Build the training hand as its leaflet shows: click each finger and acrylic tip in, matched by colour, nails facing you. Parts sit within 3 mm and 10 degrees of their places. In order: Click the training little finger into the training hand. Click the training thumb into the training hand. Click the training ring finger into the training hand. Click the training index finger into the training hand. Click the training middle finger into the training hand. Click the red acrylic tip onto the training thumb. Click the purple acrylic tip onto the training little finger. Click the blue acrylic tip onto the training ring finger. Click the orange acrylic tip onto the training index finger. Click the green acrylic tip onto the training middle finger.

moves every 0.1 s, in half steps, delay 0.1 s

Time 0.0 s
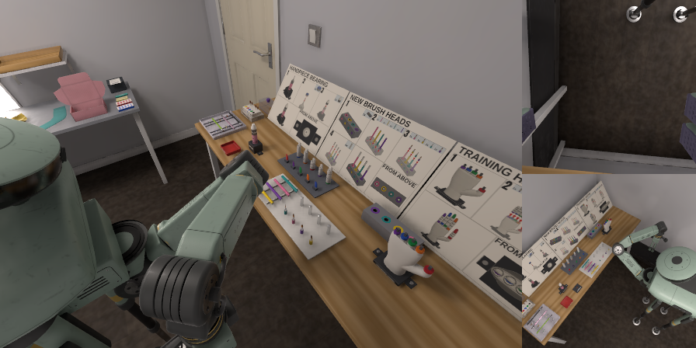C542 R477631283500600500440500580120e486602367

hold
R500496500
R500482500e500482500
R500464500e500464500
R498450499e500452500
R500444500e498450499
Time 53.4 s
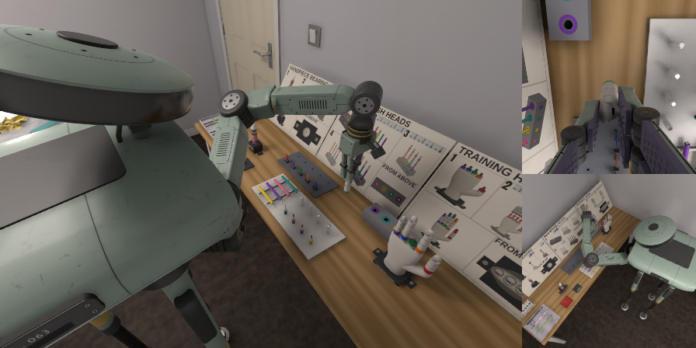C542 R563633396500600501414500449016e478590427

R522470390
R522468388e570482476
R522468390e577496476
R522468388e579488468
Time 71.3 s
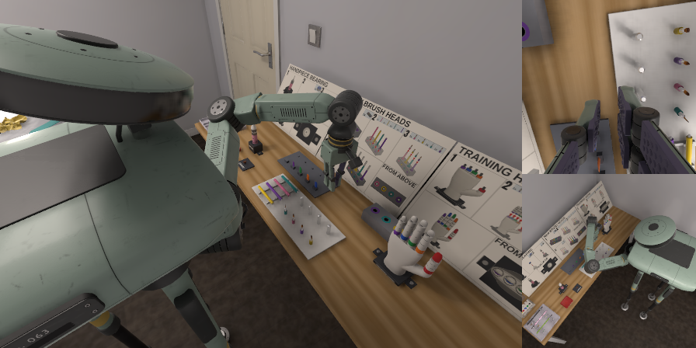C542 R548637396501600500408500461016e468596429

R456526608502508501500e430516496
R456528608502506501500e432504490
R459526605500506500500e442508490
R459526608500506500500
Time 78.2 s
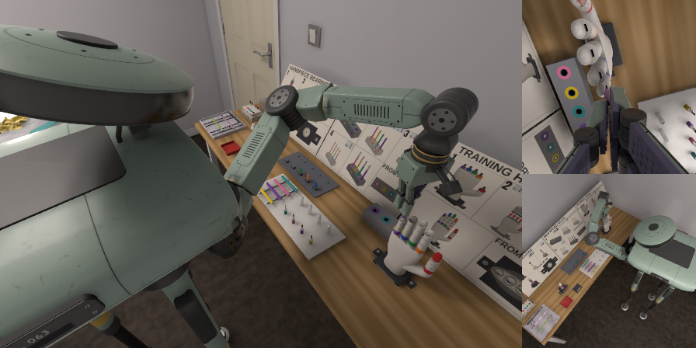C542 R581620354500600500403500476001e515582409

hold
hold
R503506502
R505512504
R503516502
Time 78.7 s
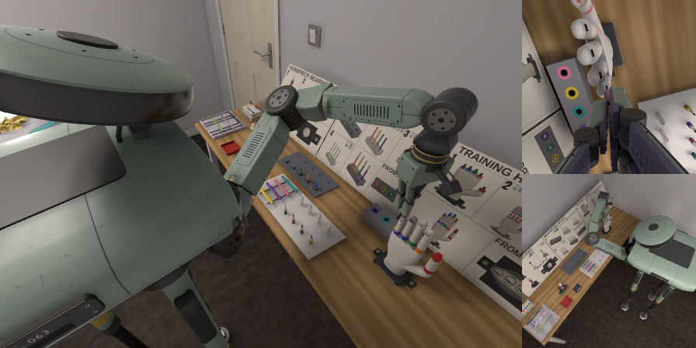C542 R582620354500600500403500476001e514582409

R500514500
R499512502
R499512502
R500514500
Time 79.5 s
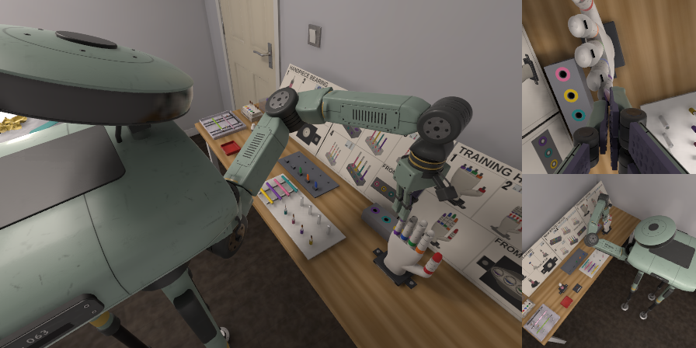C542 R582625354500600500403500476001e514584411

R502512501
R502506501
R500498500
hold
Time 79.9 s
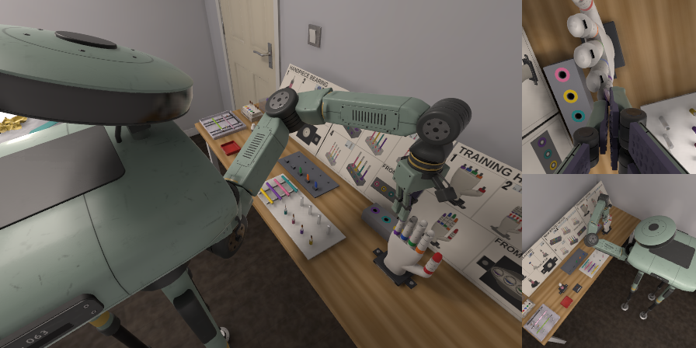C542 R582625354500600500403500476001e515584411

R500498500
hold
hold
R500498500500500500510
hold
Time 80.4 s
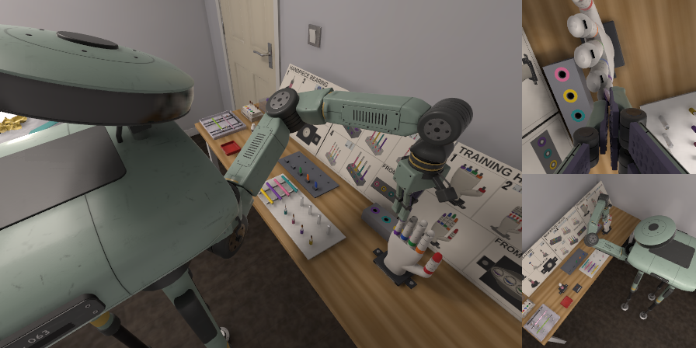C542 R582625354500600500403500476001e515584410

hold
hold
hold
hold
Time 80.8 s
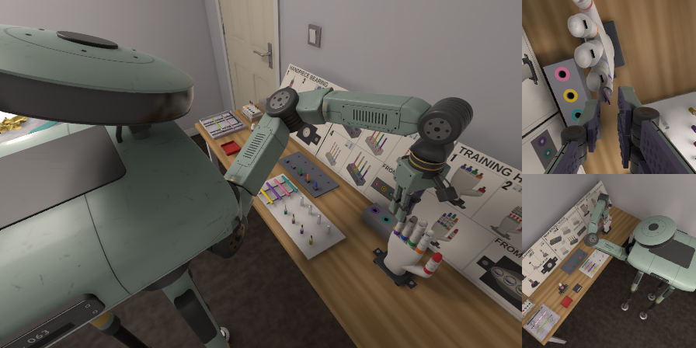C542 R582624354500600500403500476016e515584410

R500492500
R500476503
R495470516
R486476537
R476492560
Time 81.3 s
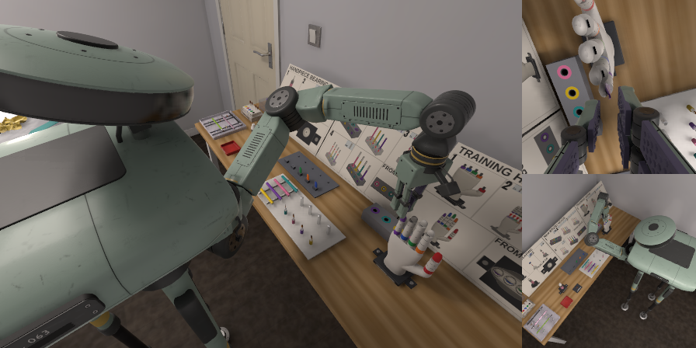C542 R582621355500600500403500476016e514583410

R466506580500496500500
R457522588500492500500
R450534590500490500500
R449544585500490500500
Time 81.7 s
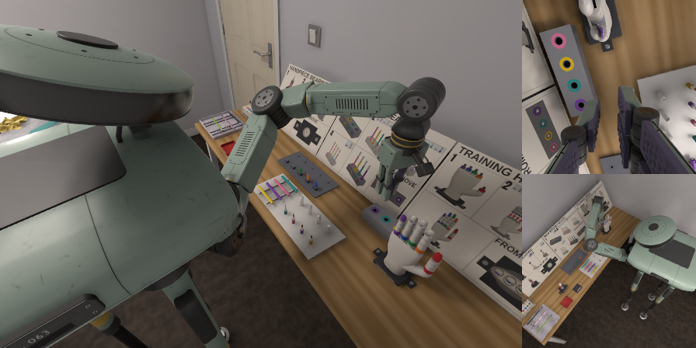C542 R575621370500600500404500473016e503585418

R449548585500488500500
R449550585502488501500
R450548583502488501500
R450548583502490501500
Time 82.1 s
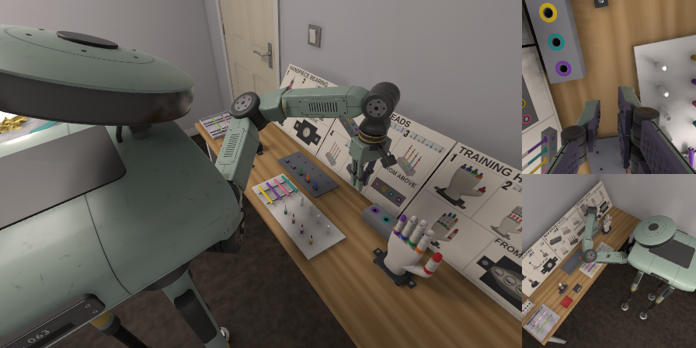C542 R565631388501600500406501465016e486593426

R449550585500490500500e416518513
R449550585499490502500e414502504
R449548585502488501500
R450546583502488501500
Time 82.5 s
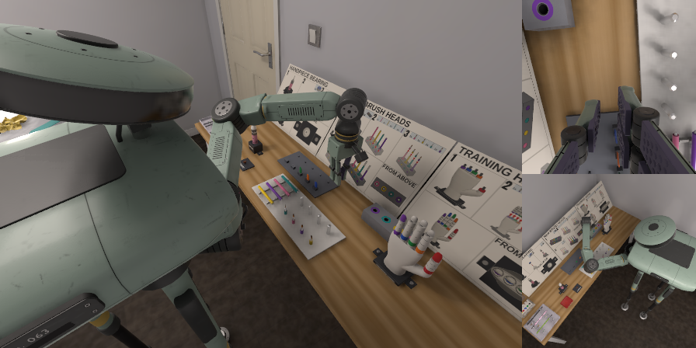C542 R554641405500600500409500459016e469597430

R451546579500488500500
R458546566500490500500
R468546554
R481540534502498501500
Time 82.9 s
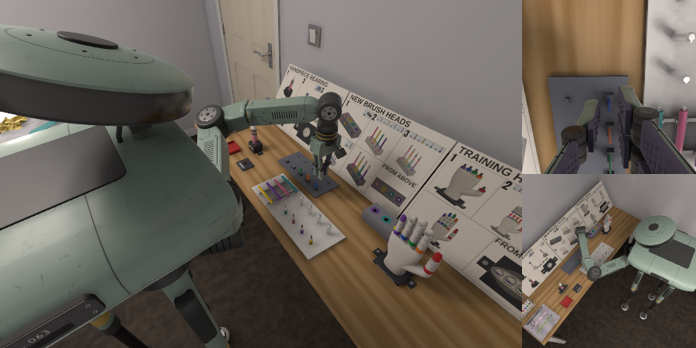C542 R545651422500600500413500451016e455603430

R491534515
R498524503
hold
hold
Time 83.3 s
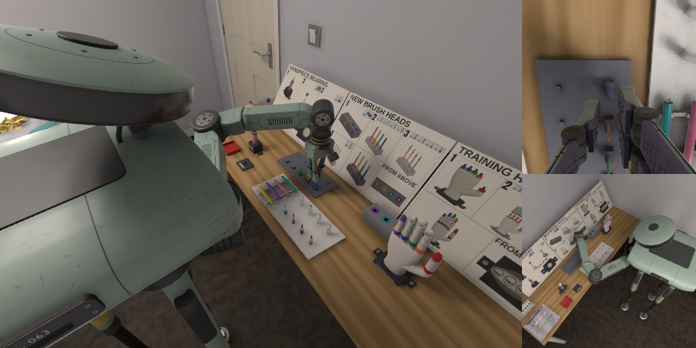C542 R542658426500600500413500450016e452607431

hold
R500516500
R502534501
R500538500
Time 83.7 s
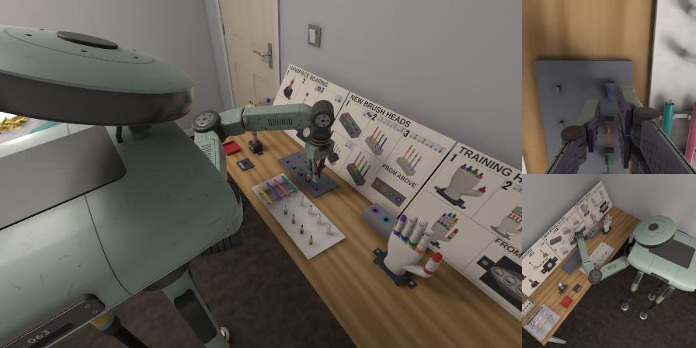C542 R542659426500600500413500450016e453608431

R501530498
R501518498
hold
hold
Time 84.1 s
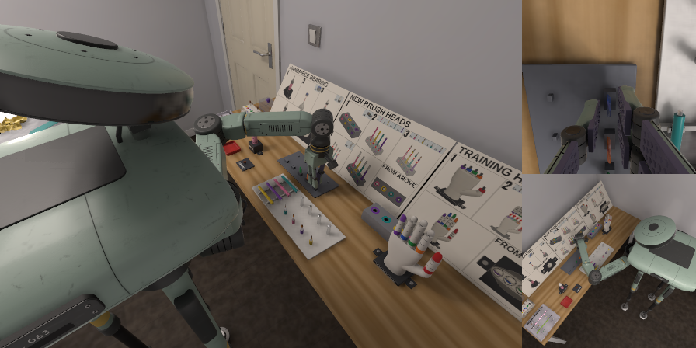C542 R542666426500600500413500450016e453611431

R499500502500498500484
hold
hold
hold
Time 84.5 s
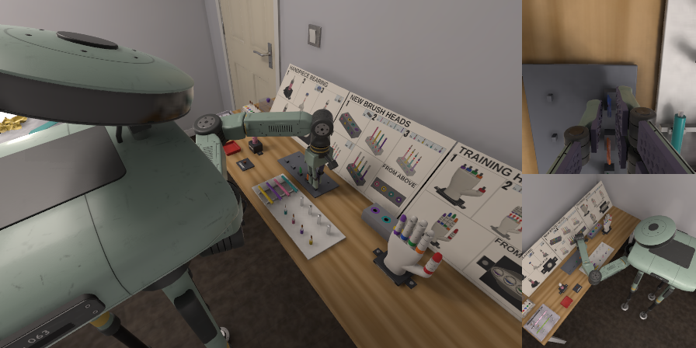C542 R542666426500600500414500450009e452611431

hold
hold
hold
hold
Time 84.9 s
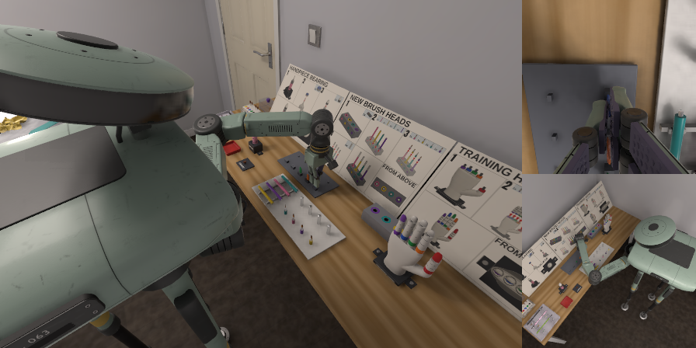C542 R542666426500600500414500450002e452611431

hold
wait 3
R498500499
hold
hold
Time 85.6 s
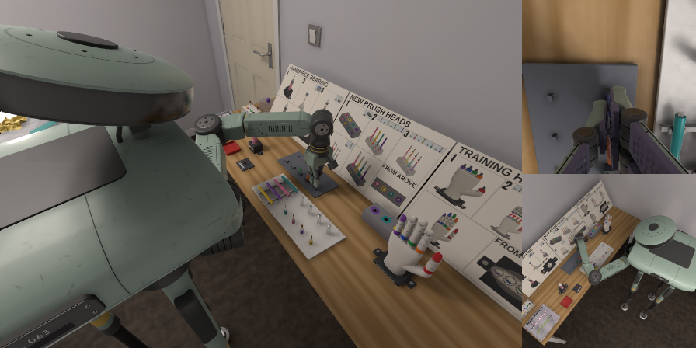C542 R542666426500600500414500450001e452611431

hold
R500482500
R500460497
R504432488
R509422472
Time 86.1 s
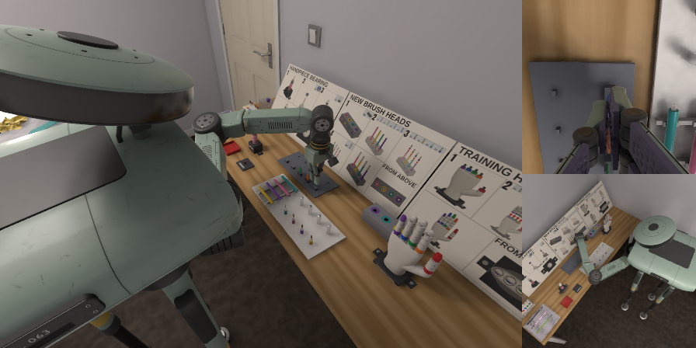C542 R542661426500600500414500450001e452609431

R520424445
R527436420
R531446405
R533452402
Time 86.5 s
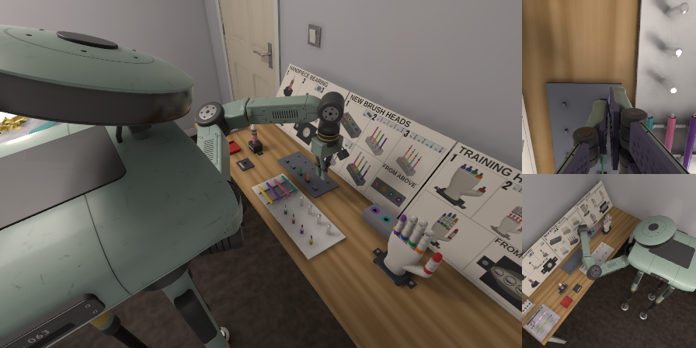C542 R546646413500600501414500450001e458600430

R535452400
R536452399498500499500
R533452399
R534454402
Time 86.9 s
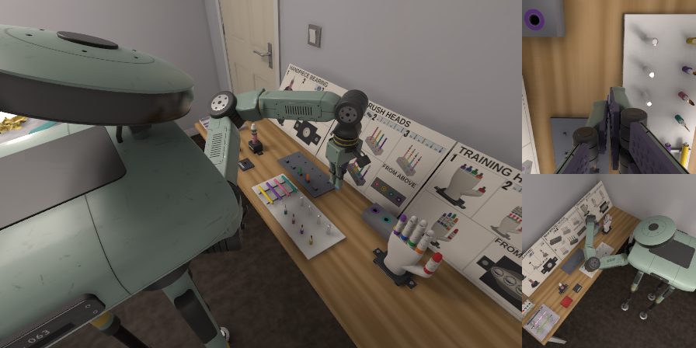C542 R553636392500600501414500450001e470591427

R534452402
R536452399e586480478
R535452400e588484475
R534454402e592490470
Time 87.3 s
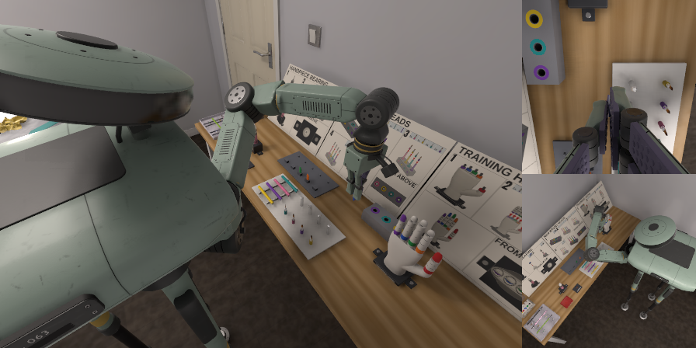C542 R560626371500600501414500450001e485583422

R534452402e594488461
R537454404e587482454
R552464424
R567476446498498499500e575494452
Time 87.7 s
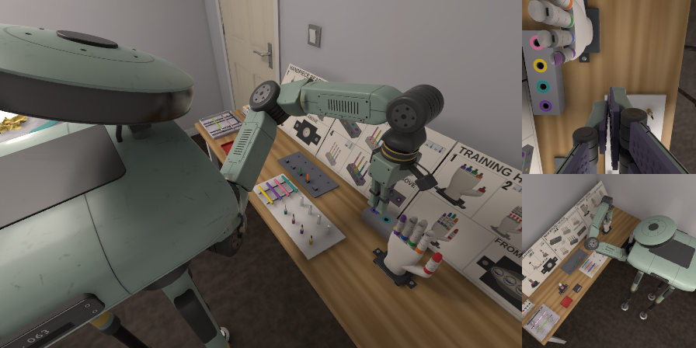C542 R567616352500600501414500450001e504580414

R575490475e574522467
R571500497e557524476
R553504506e534514483
R533502506
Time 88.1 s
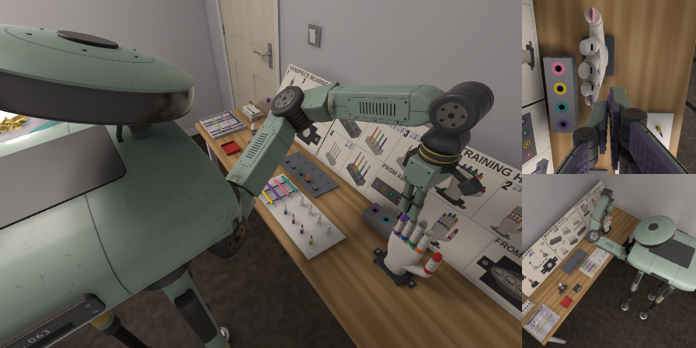C542 R582614347499600500414499449001e518581406

R518502504
hold
hold
hold
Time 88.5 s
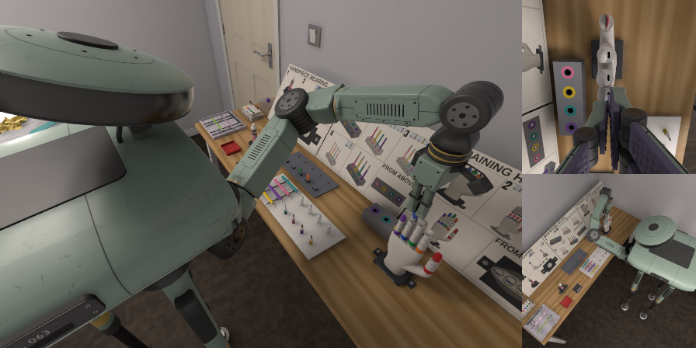C542 R585614347500600500414500449001e521582404

R502506501
R503512502
R502514504
R500514503
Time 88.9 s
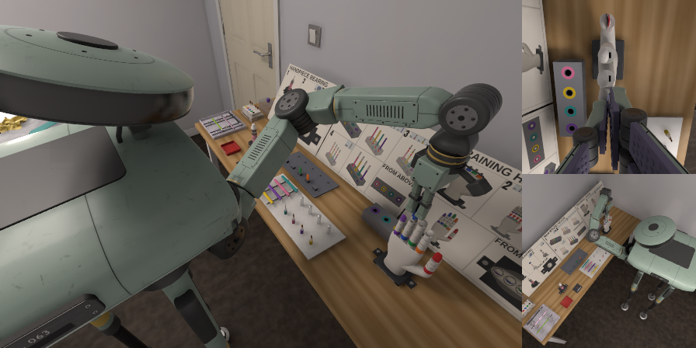C542 R585616348500600500414500449001e521583405

R500512500
R500512500
R500512500
R500514500
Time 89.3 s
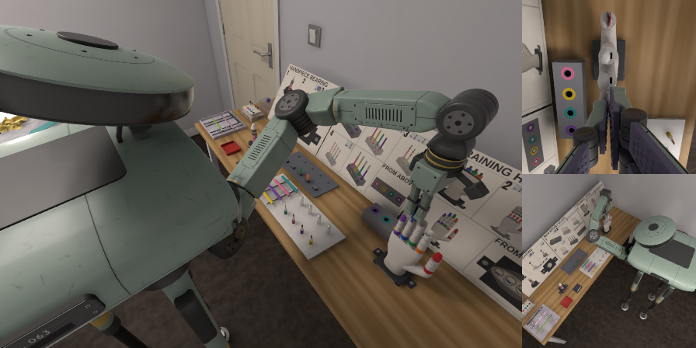C542 R585618348501600500414500449001e521584405

R500516500
R500518500
R500516500
hold
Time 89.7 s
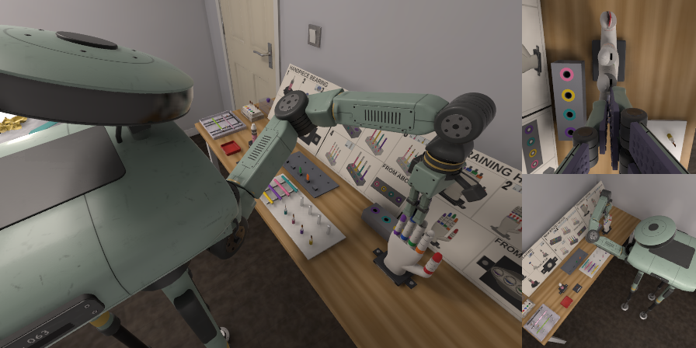C542 R585620348501600500414501449001e521584406

R500504500
R500498500
hold
hold
R500498500500500500510
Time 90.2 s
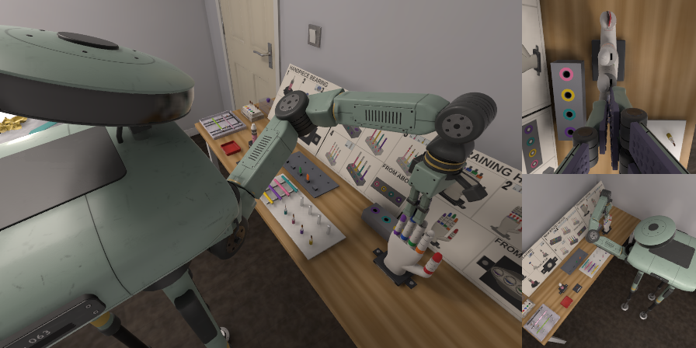C542 R585619348500600500414500449001e521584406

hold
hold
hold
R500496500
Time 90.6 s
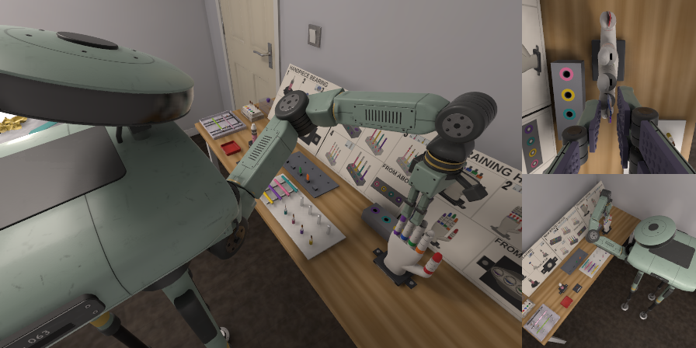C542 R585619348500600500414500449016e521584406

R499482502
R498470503
R492468519
R485478539
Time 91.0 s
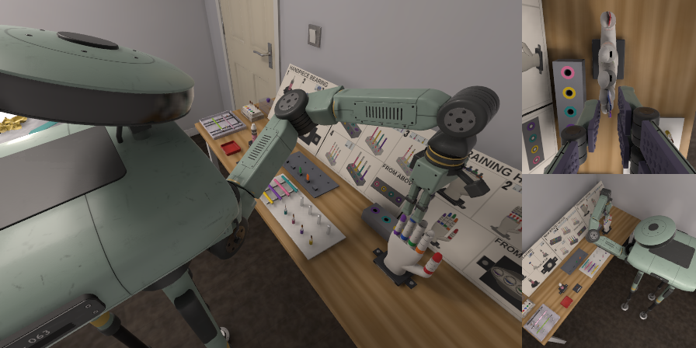C542 R585616348500600500414500449016e521583405

R474492563
R466506580
R458522589
R453536590
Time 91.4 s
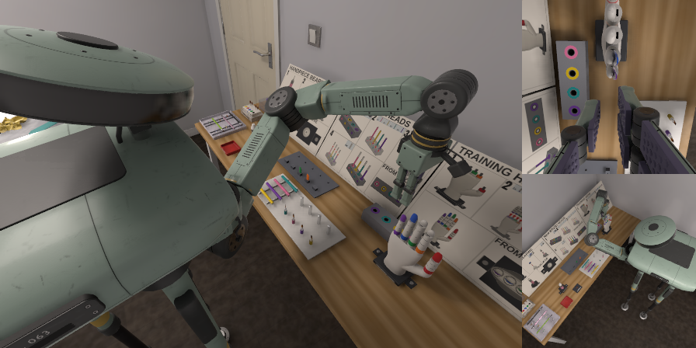C542 R580614360501600500414500449016e513584411

R450542587
R448544586502502501500
R448546586e410514537
R449546585e409508528
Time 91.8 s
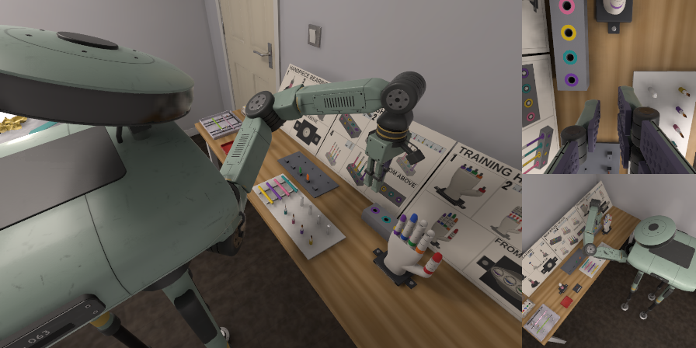C542 R570622378501600500414500449016e497591423

R449544585e412516525
R449546585e411510517
R449546585e415510512
R448544586e420524511
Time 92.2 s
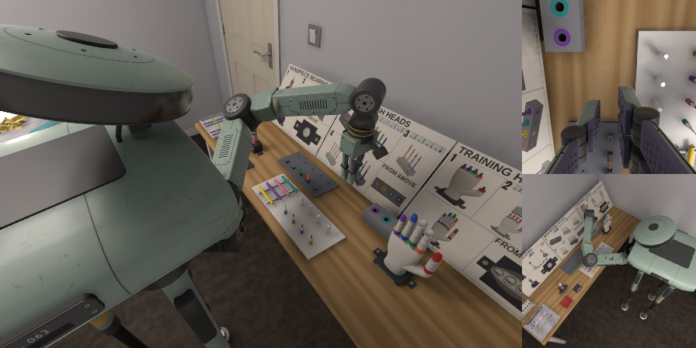C542 R560631396500600500414500450016e479594428

R449544585e427530509
R451546586e426506498
R449544585e428504495
R448544586e434520497
